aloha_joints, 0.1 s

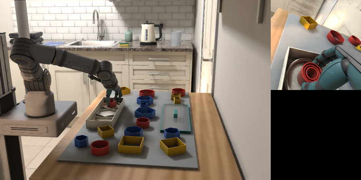R joints 84 51 86 120 -15 49 -48, 391 39 41, -23 14 -96, 51 86 0, 38, tips 13 14 104, 18 65 105, 3 64 105. Torso joints 488. Base. Camera 662 -1255 487, -12 95 -28, 99 12 -1
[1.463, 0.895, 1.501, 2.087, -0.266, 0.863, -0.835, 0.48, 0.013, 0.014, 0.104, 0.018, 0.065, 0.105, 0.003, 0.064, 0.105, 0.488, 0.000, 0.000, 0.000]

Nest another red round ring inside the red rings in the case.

[1.460, 0.897, 1.494, 2.090, -0.270, 0.856, -0.837, 0.29, 0.013, 0.021, 0.104, 0.018, 0.060, 0.104, 0.003, 0.061, 0.105, 0.488, 0.000, 0.000, 0.000]
